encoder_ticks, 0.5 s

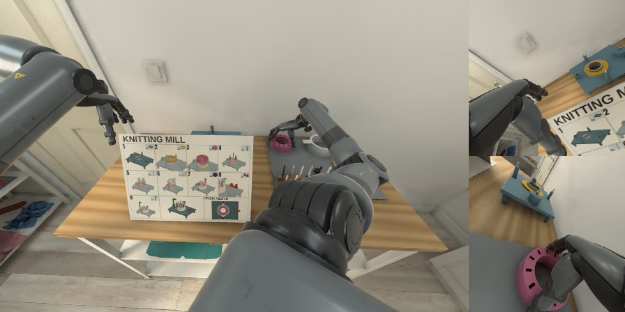R joints -36 61 52 72 96 -73 -53, 234 -771 839, 3 0 -100, 100 2 3, 96, tips 17 -19 120, 29 110 122, 6 110 123, -18 104 121. L joints 94 8 -53 64 68 -74 23, 604 -232 1083, 0 1 -100, -65 76 0, 96, tips 17 13 122, 29 -106 123, 6 -107 125, -18 -107 121. Torso joints 578. Base. Head -58 42. Camera 94 -71 1339, 39 -63 -67, -85 -53 0
1640,2743,2641,2870,3137,1217,1445,96,17,-19,120,29,110,122,6,110,123,-18,104,121,3123,2136,1450,2773,2818,1202,2309,96,17,13,122,29,-106,123,6,-107,125,-18,-107,121,578,0,0,2048,1388,2527

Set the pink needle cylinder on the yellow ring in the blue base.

1642,2742,2640,2865,3136,1218,1445,94,18,14,126,28,97,125,6,101,124,-18,99,122,3124,2135,1450,2771,2818,1202,2309,96,17,13,122,29,-106,123,6,-107,125,-18,-107,121,578,0,0,2048,1388,2527
